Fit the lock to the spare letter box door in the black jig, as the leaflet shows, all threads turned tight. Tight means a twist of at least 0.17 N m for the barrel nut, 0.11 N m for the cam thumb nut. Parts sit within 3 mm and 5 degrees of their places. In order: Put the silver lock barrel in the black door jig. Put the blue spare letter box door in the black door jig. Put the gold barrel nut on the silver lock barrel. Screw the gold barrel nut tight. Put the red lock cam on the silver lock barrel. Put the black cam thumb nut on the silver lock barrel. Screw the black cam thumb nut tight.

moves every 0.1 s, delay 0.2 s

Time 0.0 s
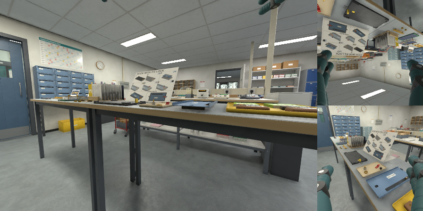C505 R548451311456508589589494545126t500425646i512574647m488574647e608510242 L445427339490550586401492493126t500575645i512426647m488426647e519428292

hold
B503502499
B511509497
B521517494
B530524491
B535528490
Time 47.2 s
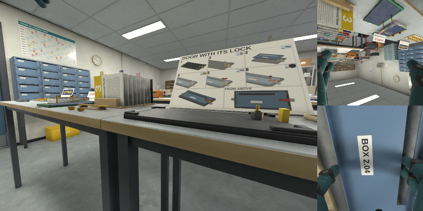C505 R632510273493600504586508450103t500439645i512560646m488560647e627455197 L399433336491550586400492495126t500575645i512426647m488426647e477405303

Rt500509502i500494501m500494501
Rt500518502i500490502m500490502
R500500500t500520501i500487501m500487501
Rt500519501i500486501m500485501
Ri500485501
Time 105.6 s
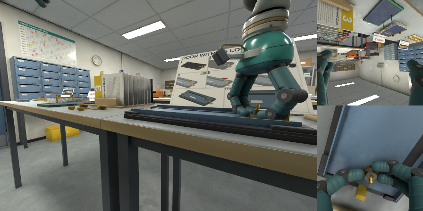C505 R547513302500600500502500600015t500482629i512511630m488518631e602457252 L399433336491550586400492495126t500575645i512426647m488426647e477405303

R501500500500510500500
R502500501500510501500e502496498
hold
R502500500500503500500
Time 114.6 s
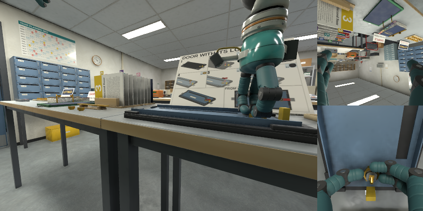C505 R547512303500600500547500588014t500482629i512507628m488521631e601455252 L399433336491550586400492495126t500575645i512426647m488426647e477405303

R502502500500501500500
R500500500500500500500
hold
Rt500515492i500498500m500480490
hold
Rt500513493m500484492
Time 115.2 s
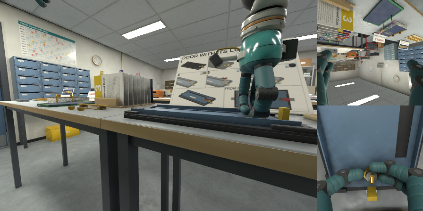C505 R547512303500600500548500588014t500482629i512507628m488521631e601455252 L399433336491550586400492495126t500575645i512426647m488426647e477405303

Rt500505497i500499500m500492497
Rt500499500i500500499m500500499
Rt500497500i500502500m500502500
Rt500496500i500504500m500503500
Rt500495500i500505500m500504500
Rt500492500i500518501m500509499
Rt500494500i500520501m500506499
Ri500520502m500501499
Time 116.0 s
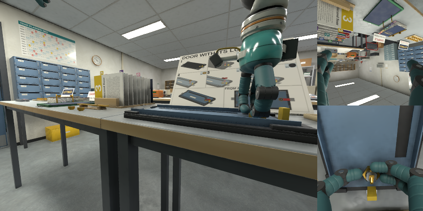C505 R547512303500600500548500588020t500479630i512509628m488523632e601455252 L399433336491550586400492495126t500575645i512426647m488426647e477405303

Rt500499500i500507501m500497500
Ri500500501
R501500500500498500500m500498500
R502501500500496500500
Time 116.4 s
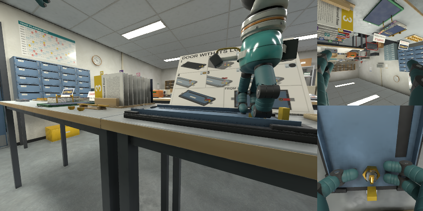C505 R547512303500600500548500588038t500473630i512529630m488528631e601455252 L399433336491550586400492495126t500575645i512426647m488426647e477405303

R502500500500492500500
R501499499500487500500
R500499499500485500500
R500499500500485500500
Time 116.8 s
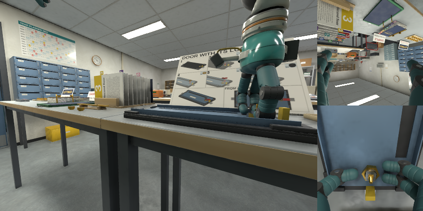C505 R547513303500600500542500591036t500473630i512526630m488526631e601456252 L399433336491550586400492495126t500575645i512426647m488426647e477405303

R500499500500485500500
R500499500500486500500
R500499499500488500500
R500499500500491500500
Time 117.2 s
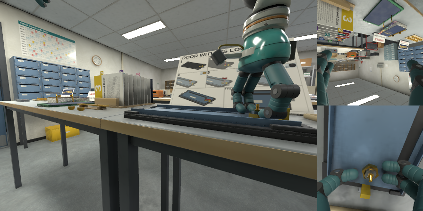C505 R547512302500600500520500598035t500473630i512526630m488526631e602457252 L399433336491550586400492495126t500575645i512426647m488426647e477405303

R500499500
R500499500500499500500
hold
R500500500
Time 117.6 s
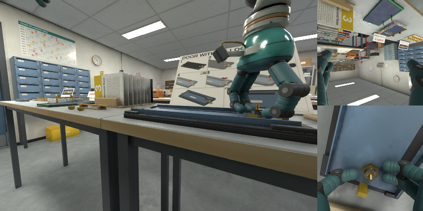C505 R547512302500600500507500600035t500473630i512526630m488526631e602457252 L399433336491550586400492495126t500575645i512426647m488426647e477405303

R500500500500499500500
R500502500500492499500
R500504500500483499500t500502500i500498500m500497500
R500504500500485500500t500504500i500495500m500495500
R500502500500493500500m500495500
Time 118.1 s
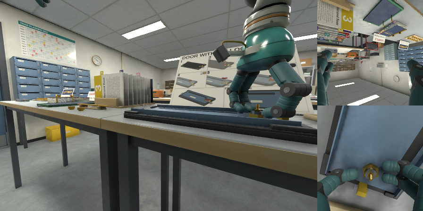C505 R547512302500600500498500600035t500473630i512526630m488526631e602458252 L399433336491550586400492495126t500575645i512426647m488426647e477405303

Rt500504500i500495500m500495500
Rt500503500i500495500m500495500
Ri500495500m500495500
Rt500503500i500495500m500495500
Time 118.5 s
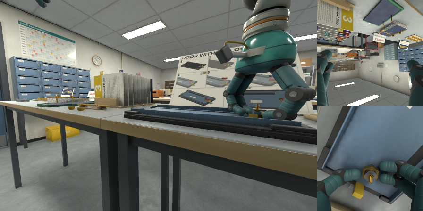C505 R547513302500600500488500599027t500477630i512521630m488521631e602459252 L399433336491550586400492495126t500575645i512426647m488426647e477405303

Rt500503500i500495501m500499500
Rt500504500i500495501
Rt500499499i500495500
Ri500494499m500500499
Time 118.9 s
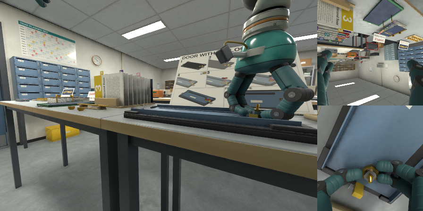C505 R547513302500600500488500599020t500479630i512516630m488517631e602458252 L399433336491550586400492495126t500575645i512426647m488426647e477405303

Rt500502499i500498499m500497499
Rt500508497i500495497m500493497
Rt500513494i500491494m500490495
Rt500510495i500492495m500492496
Rt500511495i500491495m500491496
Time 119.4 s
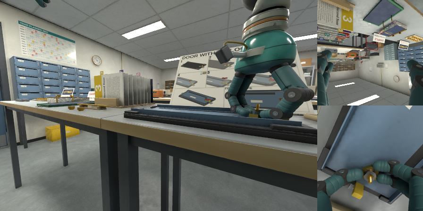C505 R547513302500600500488500599017t500481629i512512631m488517631e602458252 L399433336491550586400492495126t500575645i512426647m488426647e477405303

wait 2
R500500500500506500500e500495499
R500500500500513500500
R500500500501516500500
R501500500501516500500t500511494i500491495m500489495
R501500500500516501500t500512493i500491494m500487494
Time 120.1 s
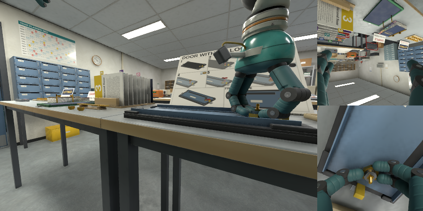C505 R547513302500600500497500600016t500482629i512512631m488517631e602457252 L399433336491550586400492495126t500575645i512426647m488426647e477405303

R501500500500516500500t500513492i500490494m500486493
R501500500500516500500i500491494m500485493
R502500500500515500500
R502501500500510500500i500492495
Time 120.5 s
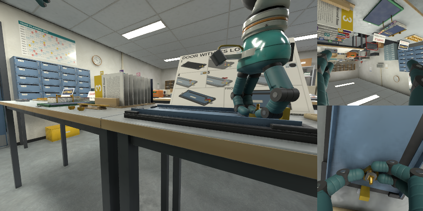C505 R547513302500600500523500597015t500482629i512510630m488519631e601457252 L399432336491550586400492495126t500575645i512426647m488426647e477405303

R502501500
Ri500494496m500483492
hold
R502501500500502500500
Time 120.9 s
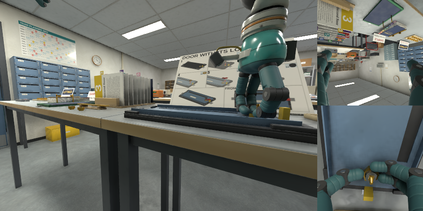C505 R547512303500600500533500594015t500482629i512508630m488520631e601456252 L399433336491550586400492495126t500575645i512426647m488426647e477405303

R502501500500506500500
R502501500500511501500
R502501500500513501500t500514491i500496497m500483491
R502502500500514500500
R502502500500514500500i500498499
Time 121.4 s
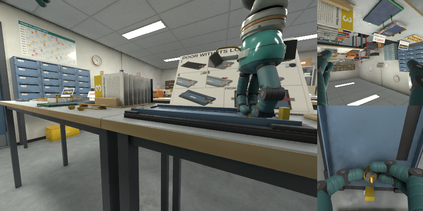C505 R547512303500600500541500591014t500482630i512507629m488520632e601456252 L399433336491550586400492495126t500575645i512426647m488426647e477405303

R502502500500513500500
R502502500500508500500i500500501m500481490e501497498
hold
hold
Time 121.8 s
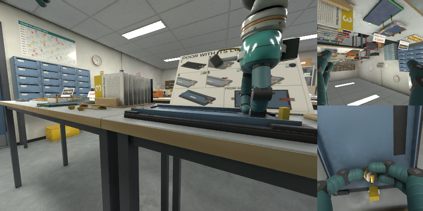C505 R547512303500600500557499582013t500482629i512505627m488521632e601456252 L399433336491550586400492495126t500575645i512426647m488426647e477405303

Rt500515491i500500502m500479489
R502501500500501500500
R502501500500506500500i500501503
R502502500499511500500
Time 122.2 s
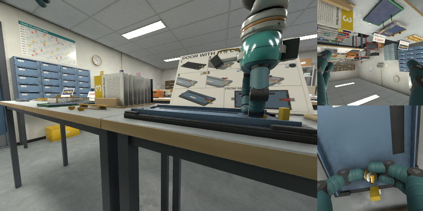C505 R547512303500600501560499580013t500482629i512505627m488520632e601455252 L399433336491550586400492495126t500575645i512426647m488426647e477405303

R502502500499513500500
R502502500500513500500i500503503m500479488
R503502499500514500500
R503502499500514500500i500505504
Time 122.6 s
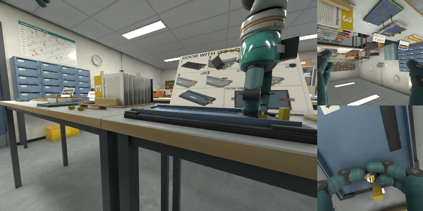C505 R547512303500600500572500569010t500484629i512503628m488520632e601455252 L399433336491550586400492495126t500575645i512426647m488426647e477405303

R503502499500514500500
R503502499499514500500
R503502499499511500500i500507505m500478487
R503502499500507500500
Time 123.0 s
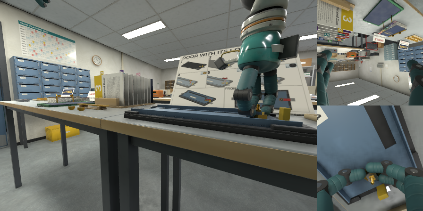C505 R547512303500600501585499553009t500485629i512502627m488520632e601454252 L399433336491550586400492495126t500575645i512426647m488426647e477405303

R503502498500505500500i500508506
R501500500500499500500
hold
hold
